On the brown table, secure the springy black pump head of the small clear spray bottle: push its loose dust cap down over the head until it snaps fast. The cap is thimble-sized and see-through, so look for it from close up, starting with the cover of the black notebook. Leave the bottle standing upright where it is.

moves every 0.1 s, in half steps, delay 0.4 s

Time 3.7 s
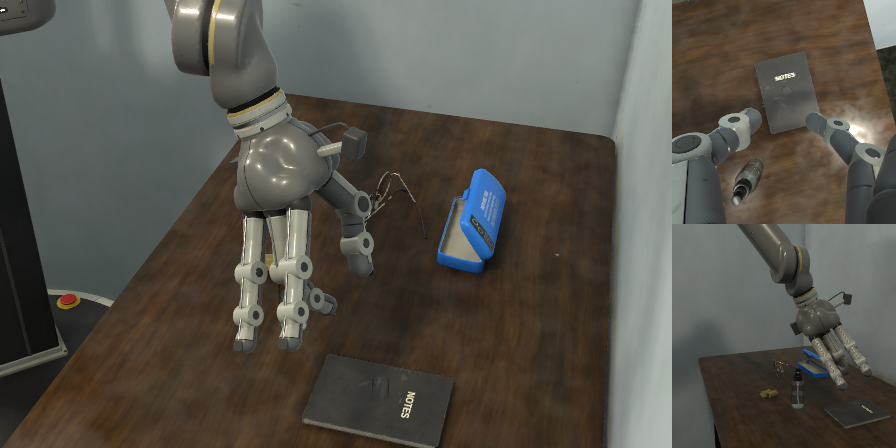C534 R504643434538589476444501417046t500464676i530623659m500534678r470623659e436516511

R505524493498502501500
R503510498
R500504500
hold
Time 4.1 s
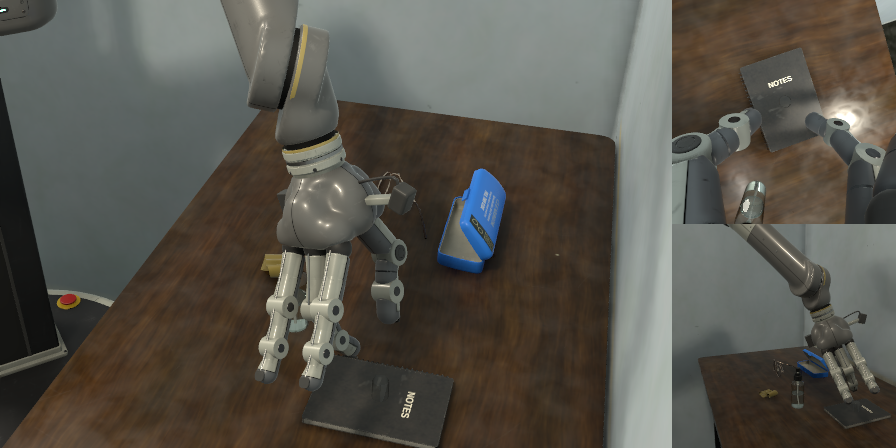C534 R509654431529592473438496422046t500464676i530623659m500534678r470623659e445530516

hold
R502506499t500503500i500502498m500496500r500502498
R502516496t500505500m500494500
R505526493t500505500
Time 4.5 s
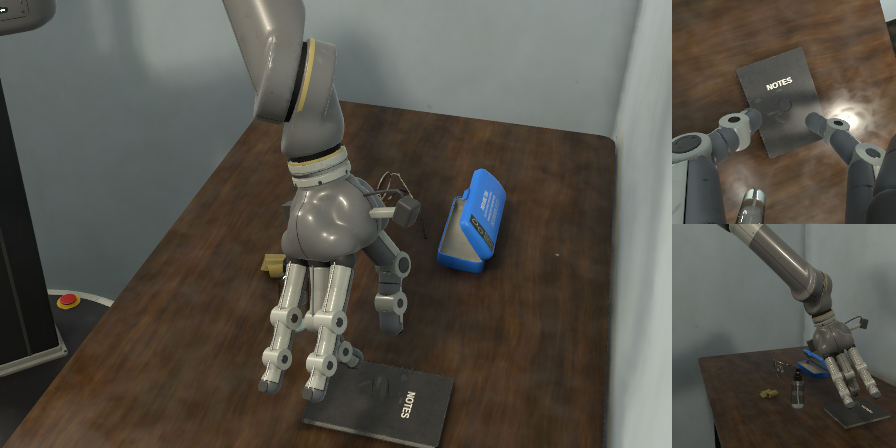C534 R510656430528592472438495422046t500464676i530623659m500534678r470623659e447533516

R507532492t500505500m500494500
R507534492t500505500m500494500
R505530491t500505500m500494500
R507524492t500505500m500494500
